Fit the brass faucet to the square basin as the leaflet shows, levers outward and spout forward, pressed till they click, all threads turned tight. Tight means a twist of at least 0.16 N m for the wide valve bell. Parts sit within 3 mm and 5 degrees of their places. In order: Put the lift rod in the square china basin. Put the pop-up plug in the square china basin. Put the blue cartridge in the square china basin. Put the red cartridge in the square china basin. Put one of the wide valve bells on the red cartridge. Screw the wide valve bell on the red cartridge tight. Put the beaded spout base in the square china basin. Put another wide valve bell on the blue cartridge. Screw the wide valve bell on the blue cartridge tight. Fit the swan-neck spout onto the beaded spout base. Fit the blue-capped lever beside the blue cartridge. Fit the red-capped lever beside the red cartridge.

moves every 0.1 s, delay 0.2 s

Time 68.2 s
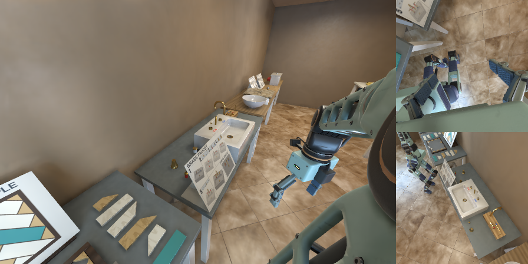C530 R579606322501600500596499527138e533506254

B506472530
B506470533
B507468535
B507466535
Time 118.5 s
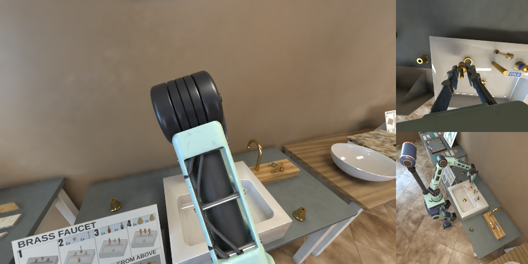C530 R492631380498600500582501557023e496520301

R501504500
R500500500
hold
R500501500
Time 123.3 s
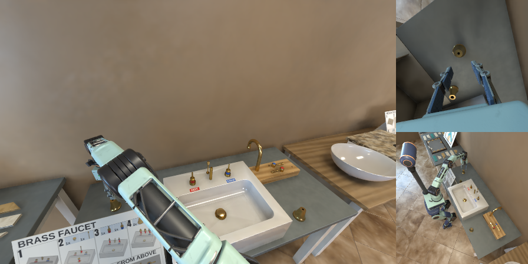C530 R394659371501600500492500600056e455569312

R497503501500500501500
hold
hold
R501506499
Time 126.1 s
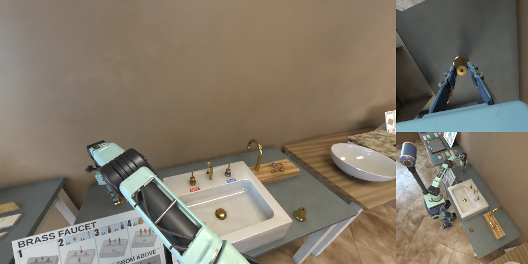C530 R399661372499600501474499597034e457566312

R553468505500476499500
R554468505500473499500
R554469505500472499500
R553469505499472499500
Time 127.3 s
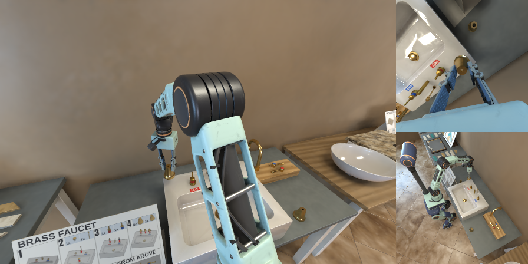C530 R470620377500600500401500513034e504519304

R552485505500488499500
R535500504500493499500
R517511502
R506510501
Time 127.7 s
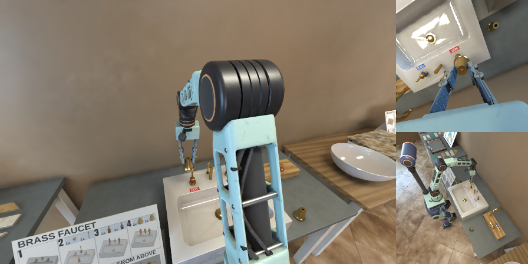C530 R492612380499600500400499490034e513514298

R501503500
hold
hold
R499507501
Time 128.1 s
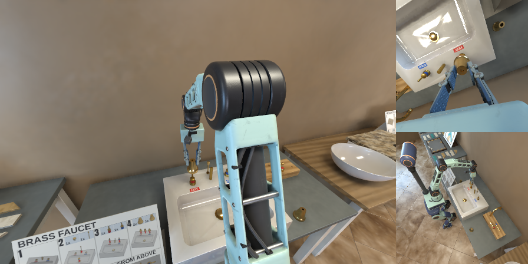C530 R495615380500600500401500489034e514515299

R499515501
R499522501
R500525500
R500527500
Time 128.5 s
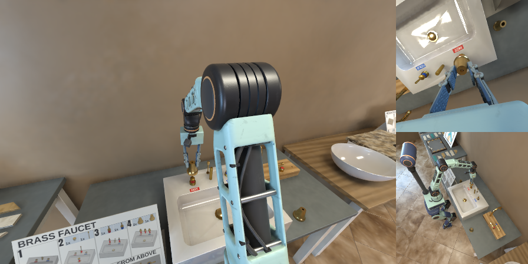C530 R495620380500600500401500489034e514515301

R500526499e502506512
R500519500e505505510
R501514500e504504508
R500511500e504503506
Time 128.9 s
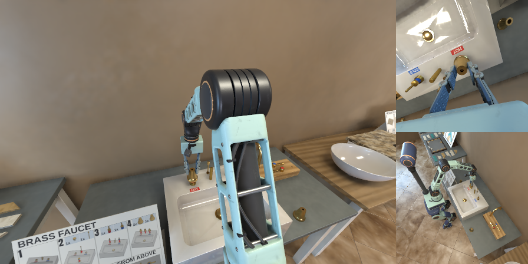C530 R495633380500600500401500489034e514518306

R500510499e504503506
R500509500e503503505
R500507500e503503505
hold
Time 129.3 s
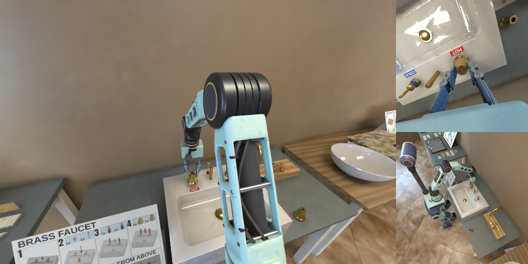C530 R495637380500600500401500489034e516519308

R500500500
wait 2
R500500500500511500506
R500500500500524500500
R500500500500538500500
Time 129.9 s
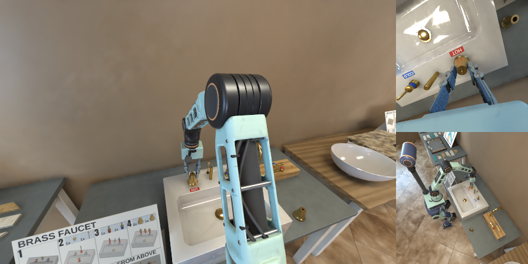C530 R495639380500600500401500489034e516520310

R500500500499547500500
R500500500499552500500
R500501500500552500500
R499501500500553499500
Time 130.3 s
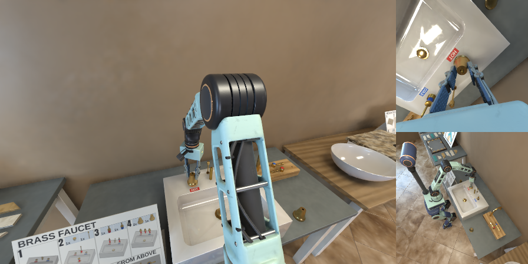C530 R495639380500600499414500550034e512520309

R499501500499552499500
R499501500499553500500e484502498
R499501500499552500500
R499501500499553499500
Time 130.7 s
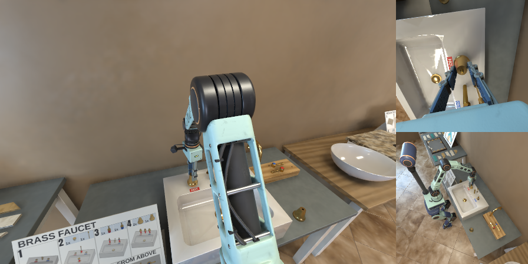C530 R495639380500600500476500597034e507520307

R499501500499553499500
R499501500499553500500
R499501500500552500500
R499501500499553500500
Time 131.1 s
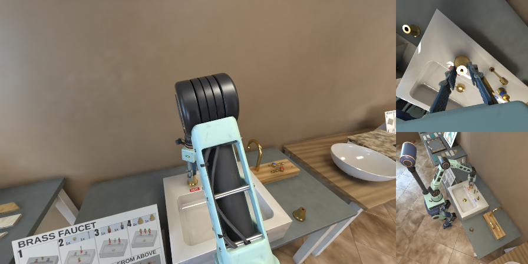C530 R495639380500600500546500589034e502521306

R499501501499552500500e484505498
R499502500499552500500
R499502500500553499500
R499502501500552499500
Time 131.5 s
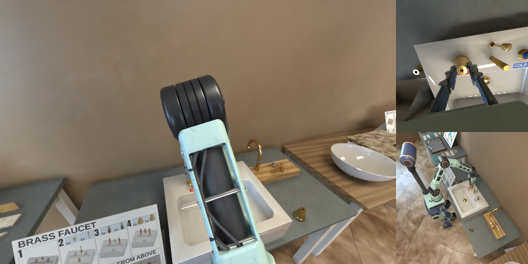C530 R495639380499600499596501529033e497522305

R499502501499553499500
R500502501499553499500
R500503500499553499500e480509498
R500503500499553499500
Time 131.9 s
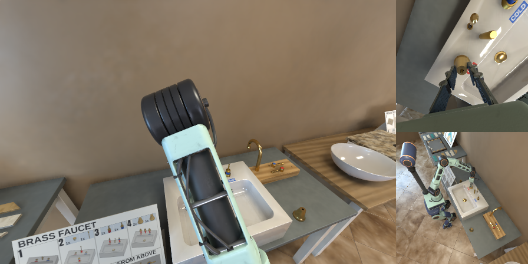C530 R495638380500600500587500451033e491524304

R500503500499553499500
R500503500499553499500
R500503500499552499500
R500504500499553499500e479515499
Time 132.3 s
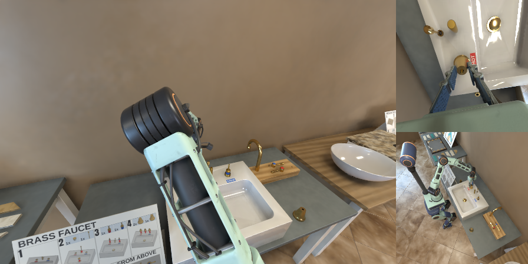C530 R495638380499600500525500403033e483527303

R500504500499553500500e478517500
R500504500499552500500
R500504500498553499500
R500504500498553499500
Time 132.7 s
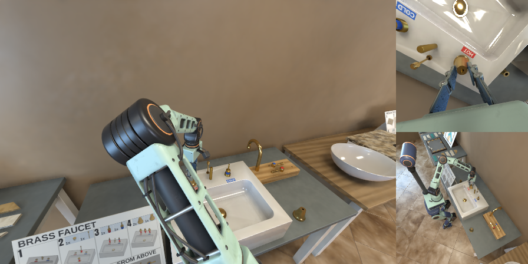C530 R495638380499600500448500415033e475532302

R500504500499552499500
R500504500499541500500
R500504500499529500500
R500504500499516500500
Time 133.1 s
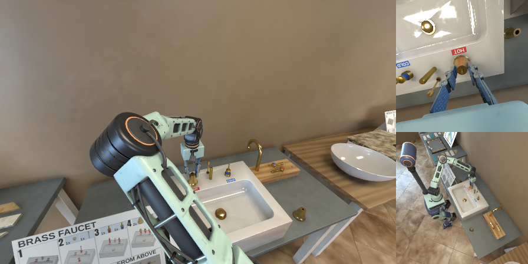C530 R495638380500600500402500478033e468538302

hold
hold
R500500500500500500500
hold
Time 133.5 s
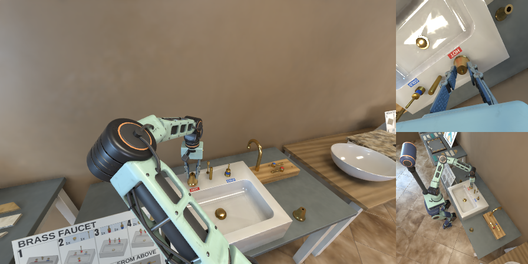C530 R495638380499600500400499506033e466541302

hold
hold
R500499500500500500500
hold
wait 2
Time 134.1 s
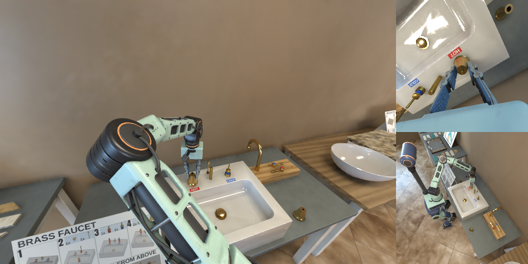C530 R495638380500600500400500507033e466541302

R500499500500500500513
R500500500
hold
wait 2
R500502500500492500500
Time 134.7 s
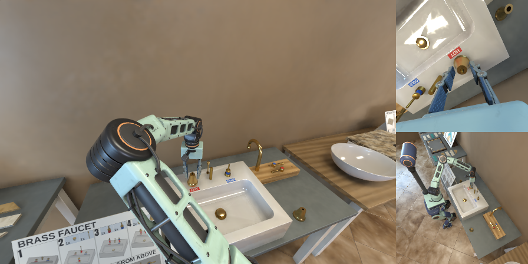C530 R495638380500600500400500507046e466541302

R500504500500481500500
R500504500500468500500
R500502500501455500500
R500499500501449501500
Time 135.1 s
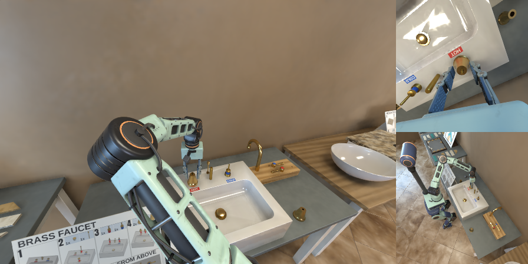C530 R495639380500600500400500493046e467540302

R500499499500448501500e516487501
R500500500501447500500
R500500500501446500500
R500499500501447501500
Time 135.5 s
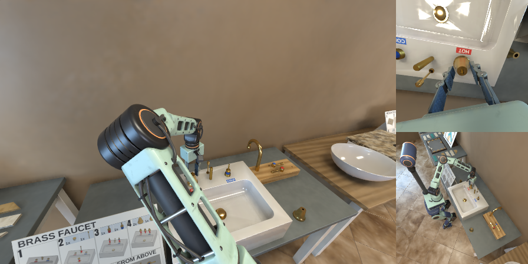C530 R495639380500600499431499428046e474534302

R500499501500447501500
R500500500500447500500
R500500500501446500500e515492502
R500500499501447501500
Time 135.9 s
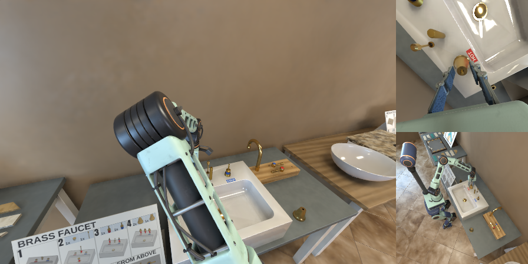C530 R495639380500600499506499400046e482528303

R500499500500447501500
R501499500500447500500
R500500500501446501500
R500500500501447501500
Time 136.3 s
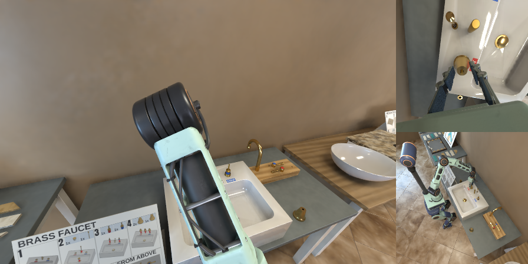C530 R495639380500600499577500436046e489525304

R500499500500447500500
R500500500500447500500e511497502
R500500500501447501500
R500500500501447501500
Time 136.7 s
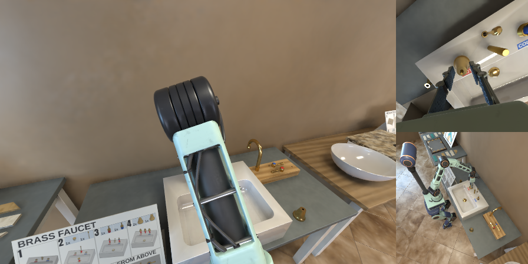C530 R495639380500600499599500513046e497522306

R500500500500447500500
R500500500500446500500
R500499500500447501500
R500499500501446501500
